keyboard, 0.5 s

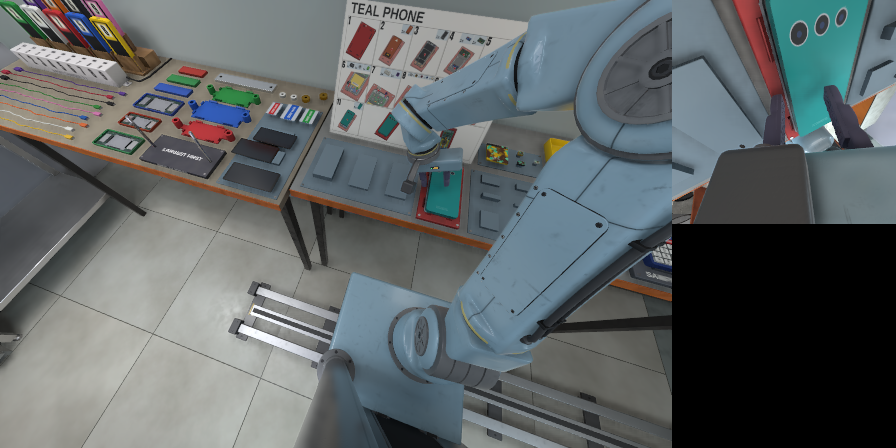R 233 460 361, 39 91 -12, 87 -41 -28, 40. Base. Camera 1309, 0 89 46, 100 0 0

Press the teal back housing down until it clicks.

> d15 r16 s5 i4 j15 x26
